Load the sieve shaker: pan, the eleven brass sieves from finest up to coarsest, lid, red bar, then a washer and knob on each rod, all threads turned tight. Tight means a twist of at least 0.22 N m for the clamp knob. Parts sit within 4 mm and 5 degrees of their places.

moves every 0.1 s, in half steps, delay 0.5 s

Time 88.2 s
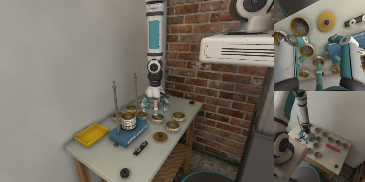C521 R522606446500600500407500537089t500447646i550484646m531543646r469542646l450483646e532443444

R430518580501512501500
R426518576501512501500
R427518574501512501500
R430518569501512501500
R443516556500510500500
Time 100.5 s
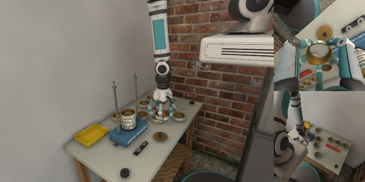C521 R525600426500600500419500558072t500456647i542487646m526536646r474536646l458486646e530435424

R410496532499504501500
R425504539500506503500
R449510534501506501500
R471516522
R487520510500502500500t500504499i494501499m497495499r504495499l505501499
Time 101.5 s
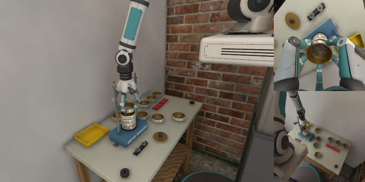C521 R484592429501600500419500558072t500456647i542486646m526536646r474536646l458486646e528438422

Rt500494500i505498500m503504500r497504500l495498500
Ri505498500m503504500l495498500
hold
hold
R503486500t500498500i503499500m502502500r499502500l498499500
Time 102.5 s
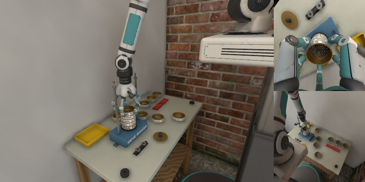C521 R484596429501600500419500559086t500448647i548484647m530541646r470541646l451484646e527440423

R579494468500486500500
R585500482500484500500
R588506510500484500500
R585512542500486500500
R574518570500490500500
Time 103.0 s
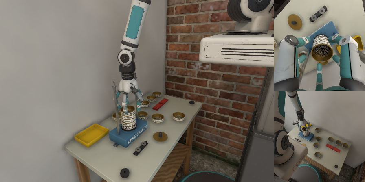C521 R491589424500600500416500554089t500447647i550484647m531542646r469542646l450484646e532432419

R559520589500492500500
R546520599500494500500
R539520603500496500500
R531520606500496500500
R528520609500496500500
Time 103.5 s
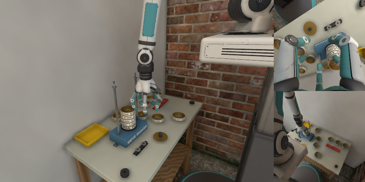C521 R513591427500600500410500543089t500447647i550484647m531542646r469542646l450484646e535429425

R524520610
R522520609500498500500
R521520607
R519520609
R518520607
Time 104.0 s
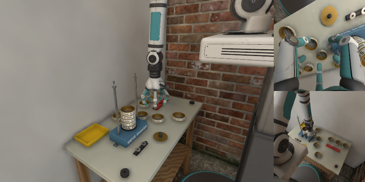C521 R523597454500600500408500538089t500447647i550484647m531542646r469542646l450484646e539434448

R517520609503498500500
R517520609
R517520609
R515520607
R515520607
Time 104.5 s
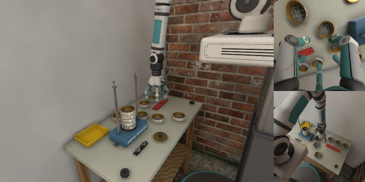C521 R528602483500600499407500537089t500447647i550484647m531542646r469542646l450484646e548442467

R514520609
R514520609
R515522607
R514522606
R514520603
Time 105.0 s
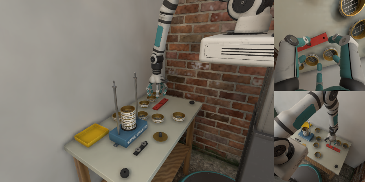C521 R532608512500600500407500536089t500447647i550484647m531542646r469542646l450484646e557454480

R514520597
R512518579
R508516558
R503514534
R502514513
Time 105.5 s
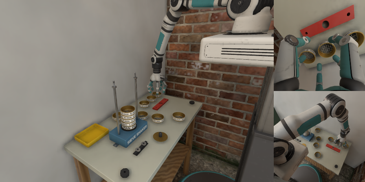C521 R536615541500600500407500536089t500447647i550484647m531542646r469542646l450484646e565471489

R500508503
R500500500
hold
hold
hold
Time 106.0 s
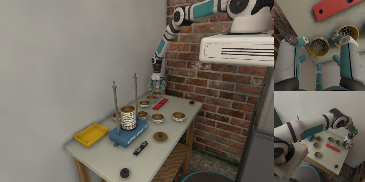C521 R538620558500600500407500536089t500447647i550484647m531542646r469542646l450484646e568486491

hold
hold
R500498497
hold
hold
hold
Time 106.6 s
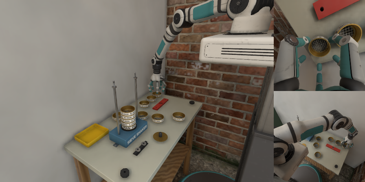C521 R538620558500600500407500536089t500447647i550484647m531542646r469542646l450484646e568486491

R501508496
R501518496t500502500i498501500m499499500r501499500l501501500
R501528496t500505500i495502500m497496500r503496500l505502500
R500532500t500505500l508503500
R501528499t500505500i495502500m497496500r503496500l505501500
R501518499t500505500i495501500m497496500r503496500l505501500
Rt500505500i495501500m497496500r503496500l504501500
Rt500502500i497501500m498498500r501498500l503501500
Rt500505499i493502499m496495499r504494499l507502499
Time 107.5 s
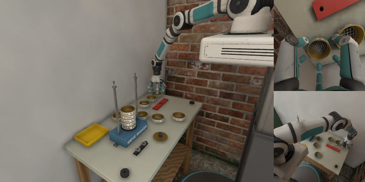C521 R538625557500600500407500536084t500450647i548485647m530541646r471541646l452485646e568493491

R500496497t500508498i489504497m493491497r507490497l511504497
R500482497t500509498i488504497m493490497r508489497l512504497
R501468499
R501458499t500508498r507490497
R501458499
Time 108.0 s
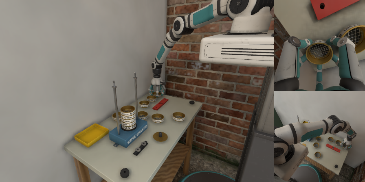C521 R538629558500600500407500536074t500455647i543486647m527537647r473537647l457486647e569496490

R500470500t500507498i490503497m494492498r506491497
hold
R501498496l510504497
hold
Ri489504497m493491497r506490497l511504497
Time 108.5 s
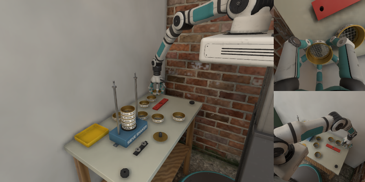C521 R538622558500600501407500536072t500456647i542486647m526536646r474536646l458486646e568487491

R501494499t500508498
R500488497
R500482492r507490497
R497476472
R495474448500498500500
R491470421500496500500
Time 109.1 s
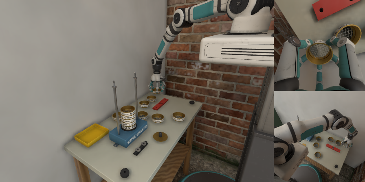C521 R538620557500600500407500536072t500456647i542486646m526536646r474536646l458486646e568486491

R489468403
R486466394499496499500
R488468393
R488470393500496500500
R488470390
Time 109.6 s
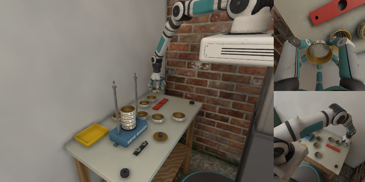C521 R536615547500600501406500535072t500456647i542486646m526536646r474536646l458486646e565473490

R488470390497496500500
R488472393
R488472393
R488472393500498500500
R486472391500496500500
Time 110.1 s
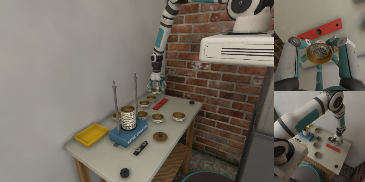C521 R533607519500600501405500532072t500456647i542486646m526536646r474536646l458486646e558453481

R486472391
R486474394499498501500
R486474394
R485474393
R485474393499498499500
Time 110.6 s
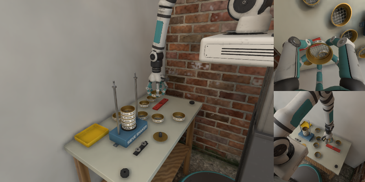C521 R529600490500600501405500530072t500456647i542486646m526536646r474536646l458486646e550440467

R482474393
R479474396
R476474396
R472474397499502501500
R462474401499504501500
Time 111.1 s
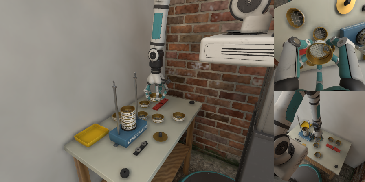C521 R524593461500600501404500529072t500456647i542486646m526536646r474536646l458486646e543431450

R452476409499508501500
R434478427499514501500
R420484453499518499500
R407490490499526499500
R403496517499530501500
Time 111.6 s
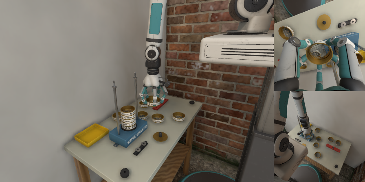C521 R517587433500600501405500530072t500456647i542486646m526536646r474536646l458486646e538425428

R415502532499530501500
R437506533499524501500
R461512523500516503500
R482516513501508501500t500506498i492502498m495493498r505492498l509504498
R494518506t500502499i497501499m498498499r502497499l503501499
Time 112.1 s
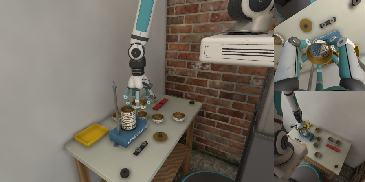C521 R494584424501600500412500548072t500456647i542486646m526536646r474536646l458486646e535427419

R500518503t500499500i501500500m500501500r500501500l499500500
R503514500
R503508500t500499500i501500500m500501500r500501500l499500500
R503504500t500499500m501501500r499500500
Rt500497500i503499500m502502500r498502500l497499500
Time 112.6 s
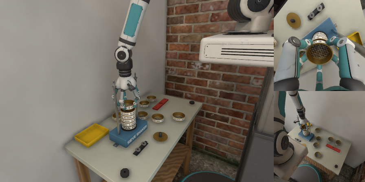C521 R484588429501600500419500559073t500456646i542486646m526536646r474536646l458486646e530434422

Rt500494500i505498500m504504500r496505500l495498500
Rt500495500m503504500r497504500
Rr498502500
hold
R504498501
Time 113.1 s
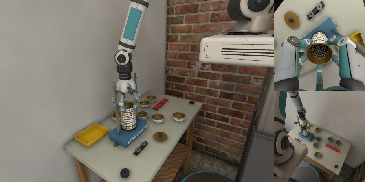C521 R484590429500600500419500559077t500454647i544486646m528538646r473538646l456486646e529436422

hold
R503496503
hold
R504498501
hold
R503492500t500498500i502499500m501501500r499501500l498500500
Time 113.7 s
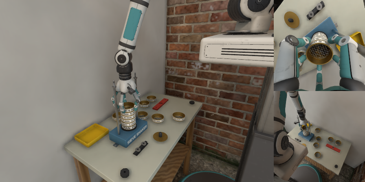C521 R484591429500600500419500559086t500449647i548484646m530542646r470541646l452484646e529436423

R503480500
R510470496500498500500
R524464487500492500500i501500500
R545468474500484500500r500501500
R568476463500478500500
R587488465500474500500
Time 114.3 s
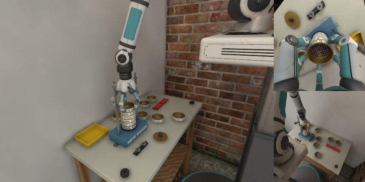C521 R484589430500600500419500559088t500448647i549484646m531542646r469542646l451484646e530435423

R597498478500472500500
R596510508500476500500
R587520540499484499500
R570528569499492499500
R553530589
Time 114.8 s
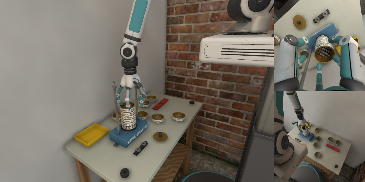C521 R495582423500600501412500548089t500447647i550484646m531543646r469543646l450484646e536425418

R541532599500502500500
R531530603500504500500
R524530604500504500500
R518530607501506501500
R514530609501508501500
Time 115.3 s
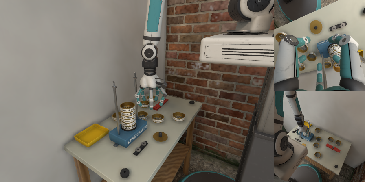C521 R517587432500600500406500533089t500447647i550484646m531542646r469543646l450484646e538426429

R510528607501508499500
R508528606501510499500
R507530607501510501500
R507530607501510501500
R504528607501510501500
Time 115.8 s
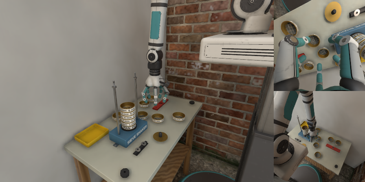C521 R523596460500600500407500537089t500447647i550484646m531542646r469543646l450484646e542434452

R503528609501510499500
R503528609501510499500
R502528606501510501500
R501528605501510501500
R501530605503510500500
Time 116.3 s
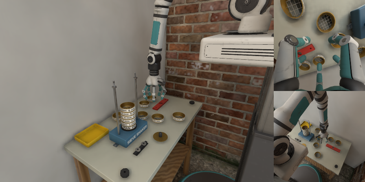C521 R524604489500600500411500545089t500447647i550484646m531542646r469543646l450484646e548446469

R501530602503510500500
R502528589500510500500
R501524571500508500500
R500520545
R500516523501502501500
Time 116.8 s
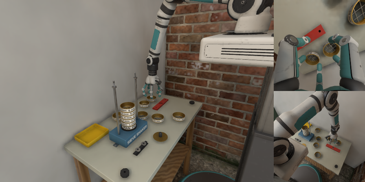C521 R525612518500600499415500553089t500447647i550484646m531542646r469543646l450484646e554461481

R501510507
hold
hold
hold
hold
